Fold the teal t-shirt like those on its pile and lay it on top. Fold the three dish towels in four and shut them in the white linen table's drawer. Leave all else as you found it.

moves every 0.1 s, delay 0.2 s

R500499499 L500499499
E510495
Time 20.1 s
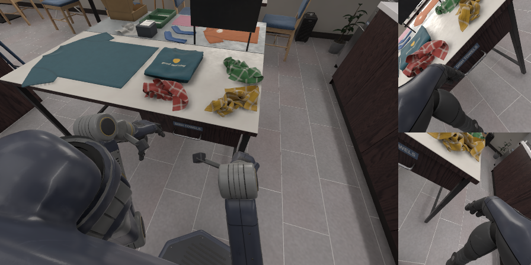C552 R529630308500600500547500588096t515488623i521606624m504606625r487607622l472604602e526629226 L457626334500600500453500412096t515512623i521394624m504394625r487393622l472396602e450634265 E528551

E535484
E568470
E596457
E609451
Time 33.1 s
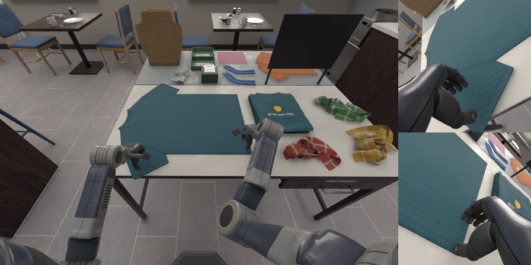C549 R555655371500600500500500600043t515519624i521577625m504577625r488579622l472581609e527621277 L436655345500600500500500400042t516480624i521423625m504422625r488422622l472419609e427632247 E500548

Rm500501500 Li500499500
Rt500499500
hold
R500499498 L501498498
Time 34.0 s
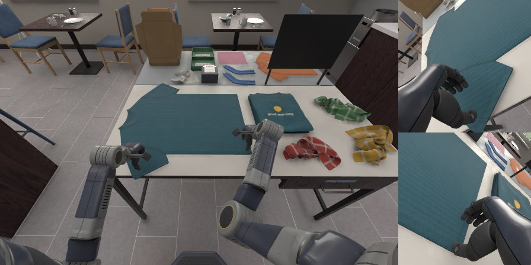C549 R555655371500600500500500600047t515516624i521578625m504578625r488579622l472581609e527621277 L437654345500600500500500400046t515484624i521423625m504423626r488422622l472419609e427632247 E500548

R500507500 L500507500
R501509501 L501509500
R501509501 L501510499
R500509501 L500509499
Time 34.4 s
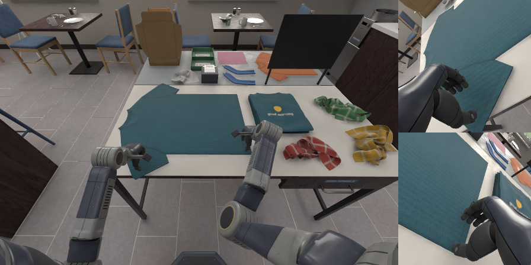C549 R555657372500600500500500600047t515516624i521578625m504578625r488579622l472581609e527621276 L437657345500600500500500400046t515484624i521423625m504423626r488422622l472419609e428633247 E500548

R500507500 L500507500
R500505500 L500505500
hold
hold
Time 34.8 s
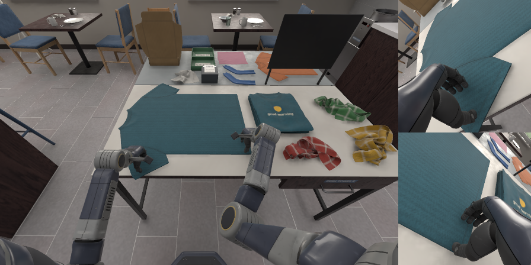C549 R555661372500600500500500600047t515516624i521578625m504578625r488579622l472581609e528622276 L437660345500600500500500400046t515484624i521423625m504423626r488422622l472419609e430633245 E500548

hold
hold
R501502499 L500502499
R501504499 L500504499
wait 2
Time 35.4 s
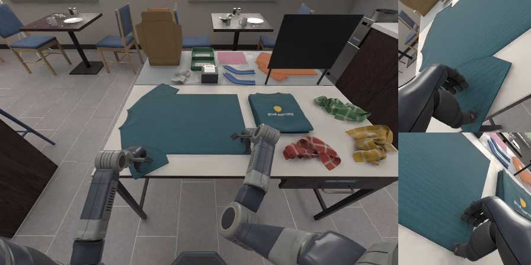C549 R555662373500600500500500600047t515516624i521578625m504578625r488579622l472581609e528622276 L437661346500600500500500400046t515484624i521423625m504423626r488422622l472419609e430633245 E500548

hold
R500501499 L501502499
R500503499 L501503499
hold
L500500499
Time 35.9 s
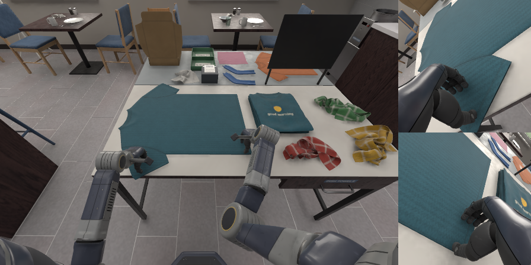C549 R555663373500600500500500600047t515516624i521578625m504578625r488579622l472581609e528622276 L437663346500600500500500400046t515484624i521423625m504423626r488422622l472419609e431633245 E500548

R500500499
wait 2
R501502499 L501501499
R501503499 L501503499
R500502499
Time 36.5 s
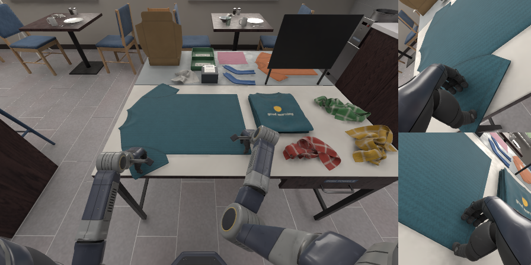C549 R555664373500600500500500600047t515516624i521578625m504578625r488579622l472581609e528622276 L437663346500600500500500400046t515484624i521423625m504423626r488422622l472419609e431633245 E500548

Lm500499500
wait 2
Rt500505500i500498500m500499500r500494500l500494500 Lt501496500i500502500m500501500r500507500l500507500
Rt501515498i500492499m500497500 Lt501488498i500506499m500503499
Rt502525494i500487498m500494499 Lt502480496i500510499m500505499
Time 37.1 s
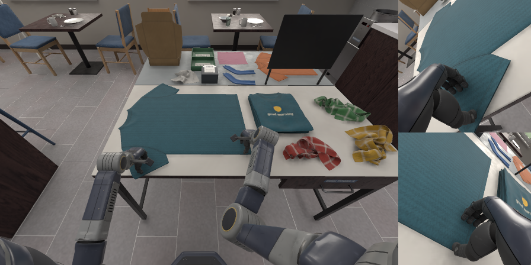C549 R555664373500600501500499600047t515516624i521578625m504578625r488579622l472581609e528623276 L437664346500600500500500400046t515484624i521423625m504423625r488422622l472419609e431634245 E500548

Rt502523494i500486498m500492499r500496500l500497500 Lt501482496i500510499m500506499r500503500l500503500
Rt501514496i500490498m500493499r500495500l500495500 Lt501484496i500510498m500507499r500503500l500503500
R501501498t500501501i500496500r500494500l500494500 Lt500494499i500506499r500505500l500505500
Rt499495503m500497501r500494500l500494500 Lt500499501m500504500r500505500l500505500
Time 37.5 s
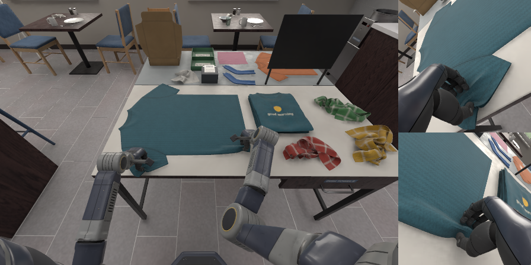C549 R554664373500600501500499600022t516534621i521569624m504573624r488573622l472575609e528623276 L437664346500600500500500400027t516470622i521429625m504426624r488428622l472426609e431634245 E500548

Rt499492503i500501501m500499501r500495500l500495500 Lt499505503i500500501m500502501r500505500l500505500
Rt499494502i500500501m500499501r500496500l500496500 L500500499t500504502i500501501m500502501r500504500
Rt499495502i500501501r500497500 Lt500504502i500500501r500503500l500503500
Rt500501500i500498500m500498500l501498500 Lt500497499i500503500m500503500r500503500l501503500
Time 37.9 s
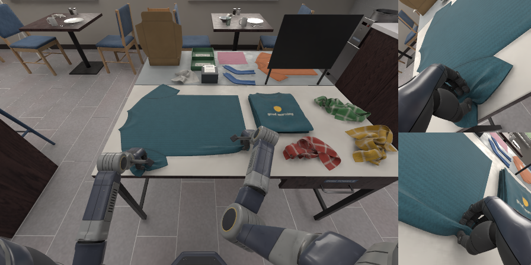C549 R555664373500600501500499600013t516537622i521563624m504567624r488565622l472567609e529623276 L437664346500600500500500400013t516462621i521436624m504433624r488434622l472432609e432634245 E500548

Rt500506499i500497499m500497500r500498500 Lt500498500r500503500l501503500
Rt501514496i500493498m500495499l500498500 Lt500492497i500506498m500505499
Rt502518493i500490497m500494498 Lt501489496i500507498m500505499r500502500l500502500
Rt503524488i499486495m500492497r500498500l500498500 Lt502481492i499511496m500507498
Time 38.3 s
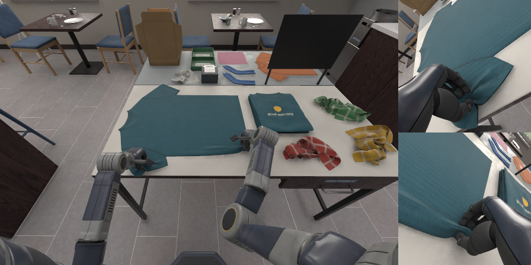C549 R555664373500600501500499600014t516535622i521562624m504565624r488562622l473564609e528623276 L437664346500600500500500400011t516463622i521438624m504435624r488438622l473436609e432634245 E500548

Rt502520490i499487495m500493498r500498500l500498500 Lt502480491i499512496m500507498r500501500l500502500
Rt503522488i499484494m500493498r500498500l500498500 Lt503478489i499515495m500507498r500502500l500502500
Rt503523488i499483494m500493498r500498500l500498500 Lt504478488i499517494m500506498r500502500l500502500
Rt503523487i499482493m500492497r500498500l500498500 Lt504477487i499518493m500506498r500503500l500503500
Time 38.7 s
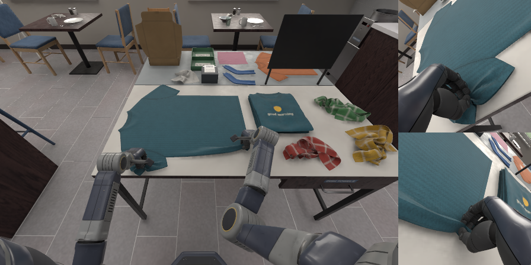C549 R555664373500600500500500600000t516545620i521559623m504560623r488560622l472562609e529623275 L437664346500600500500500400000t516454620i521441623m504442623r488440622l473438609e432634245 E500548

Rt503524487i500481493r500497500l500498500 Lt504476486i500519493m500507498r500503500l500503500
Rt504525486m501491497l500497500 Lt505475486i501520492r500503500l500503500
Ri500480492r500498500 Lm501507497r500503500
Rm501491497r500498500 Li497518492m501507497r500503500l500503500
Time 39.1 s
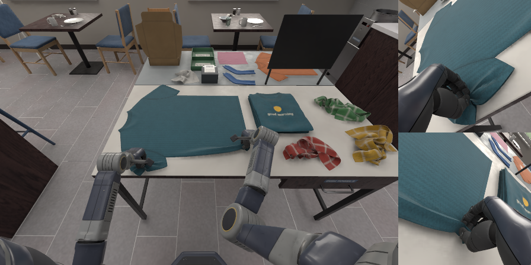C549 R555664373500600500500500600000t516545620i520559624m503559623r488557622l472559609e528623276 L437664346500600500500500400000t515454620i520441624m504444623r488443622l472442609e432634245 E500548

Rt502526485i497480492m500491497l500499500 Lt503481488i495516493
hold
Ri498479492m501491496r500499500l500499500 Lt505481489i501519492
Rt503527484m501490496r500499500l500498500
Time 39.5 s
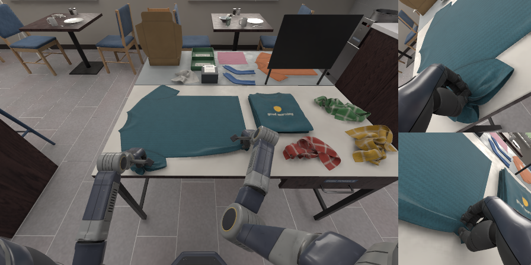C549 R555664373500600500500500600000t517545620i522559625m504558624r488555622l472557609e529623276 L437664346500600500500500400000t515447617i519444624m504446623r488447622l472445609e432634245 E500548

Ri499478491 Lr500501500
Rt504528484r500499500 Lt505481488i499520491m500507497l500501500
Rr500499500 Lt505481488
Rt505529484 L501500499r500501500
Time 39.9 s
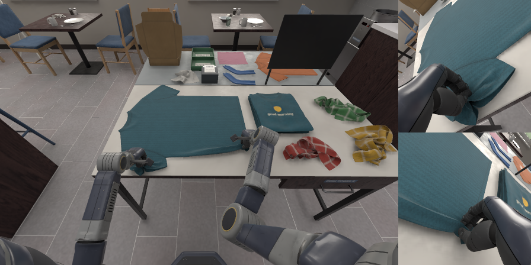C549 R554664373500600501500499600000t516545621i519559625m504557624r488554622l472555609e529623276 L437664346500600500500500400000t515446618i522445625m504447623r488447622l472445609e432634245 E500548

R501498497m501490496r500499500 L500496498l500501500
R501494495 L500490496t506480488
R501490493i503477490l501499500 L500484494e495499501
R501487490t505529483i503476490r500499500 L500482491m502507497
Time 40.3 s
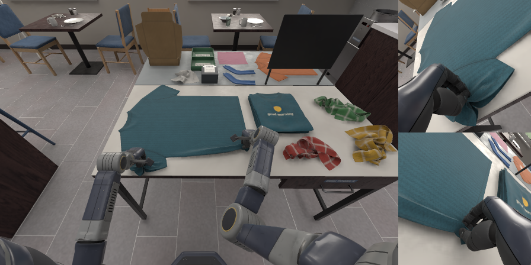C549 R554664372500600500500500600000t515545621i517559625m503557625r488553622l472555609e528623275 L437663345500600500500500400000t513446618i518443625m503447623r488449622l472446609e432634245 E500548

R500491487501500500500 L500484489501500500500i501522490m502508497r500501500
R500495486503500500500m501489495 L500489487503500500500t502510506i503504500m501501502r500504500l500504500
R500498484504500501500e500508482 L501492485504500500500t501511506i501505500m500502502r499500500l500501500
R501499482504500501500l500499500 L501493484504500500500i499505500m500502501r500499500l501499500
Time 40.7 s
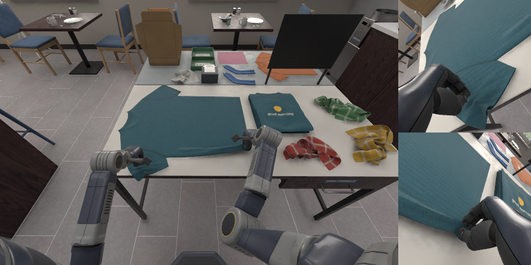C549 R555659368500600501500499600000t515545621i518559626m503557625r488552622l473554609e528624272 L437656342500600501500501400000t514446618i520443625m504447623r488449622l472447609e432634243 E500548

R500499481504500500500 L500494482504500500500t501501500i498508497m500502499
R500499480504500500500 L500495480504500500500t502494498i499511496m500504498
R500499486 L500497486t501502501i499506498m500501499
R501500495501500500500 Lt500505502i500504499
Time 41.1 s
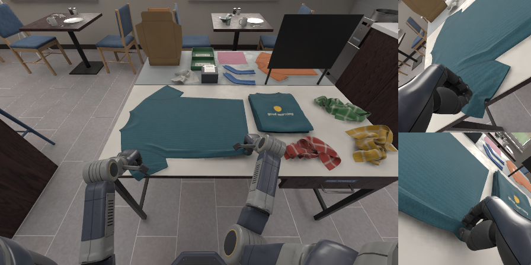C549 R555659361500600507500493600000t515545621i518559626m503557625r488552622l473553609e530629262 L437653336501600507500507400000t515450621i522445626m504449625r488449622l473447610e447635236 E500548

R500500500
L500500500500500500500t500505501
Li499503499
Lm499500500
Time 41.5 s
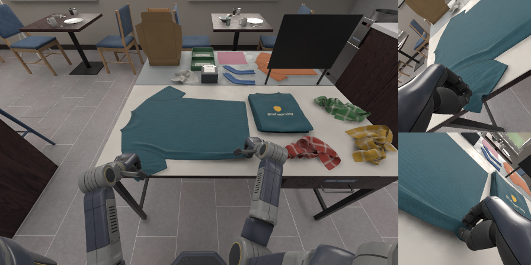C549 R555659359500600510500490600000t515545621i518559626m503557625r488552622l473553609e532631258 L436653333500600509500509400000t515451621i522444626m504449625r488449622l473447610e454635235 E500548

Lm500499500
Li500503499
Lt500504501
hold
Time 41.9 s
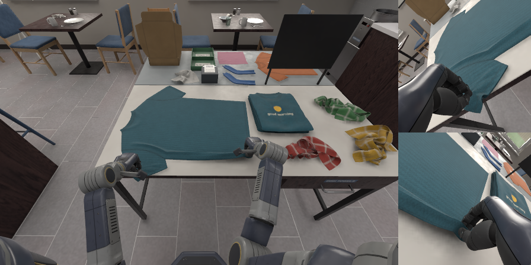C549 R555659358500600509500491600000t515545621i518559626m503557625r488552622l473553609e532631258 L437653333500600509500509400000t515451621i522445626m504449625r488449622l473447610e455635234 E500548

hold
L500499500t499505501i500502499
L499500502t499508502i500499500m500497501r500497500l499498500
L499500504499500500500t499514503i500495501m500493501r500493500l500495500
L499500505t499515503i501494501m500492501r500492500
L498500505499500500500t500513501i500491500m500490500r500491500l500491500
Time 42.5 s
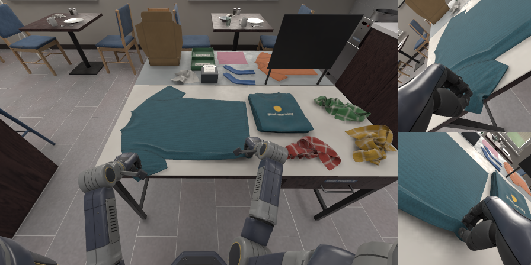C549 R554659358500600509500491600000t515545621i518559626m503557625r488552622l473553609e532631258 L436653333500600509500509400000t515453620i523445626m504449625r488449622l473447610e453635235 E500548

L498500505t500506501i499496500m500495500r500495500l500494500
L499500505499500500500t501507501i499493500m500492500r500492500l501493500
L499500505t501504501i499496500m500496500r500495500l500494500
L498501506499500500500t501507500i499493499m500493500r500492500l500492500
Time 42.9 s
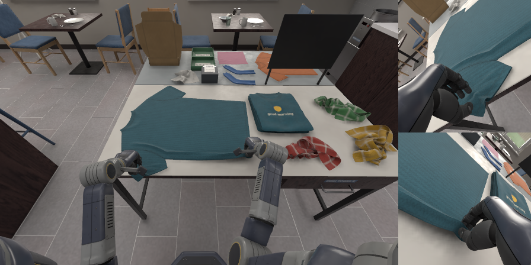C549 R555659358500600509500491600000t515545621i518559626m503557625r488552622l473553609e532631258 L436653336500600507500507400017t514469623i523437627m504438626r488439622l472438610e446635237 E500548

L498501506t500502500i499498499m500498500r500498500l499496500
L498501505499500500500t500507500i500493499m500493500r500493500l500492500
L498502505t500503501i500498500m500497500r500497500l500496500
L499501505t500508501i500493500m500492500r500492500l500491500
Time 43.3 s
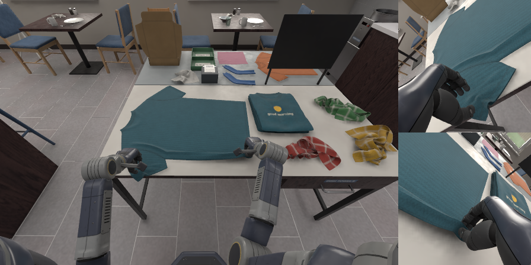C549 R555659358500600509500491600000t515545621i518559626m503557625r488552622l473553609e532631258 L435653339500600506500506400029t515475624i521431626m504432626r488431622l473430610e439635239 E500548

L499501505499500500500t501503500i500498500m500497500r500497500l500497500
L498502505t501508500i500492500m500492500r500492500l500492499
L498502505t500501500i500498500m500499500r500498500l500499499
L498502505499500500500t500508500i500492500m500492500r500492500l501494500
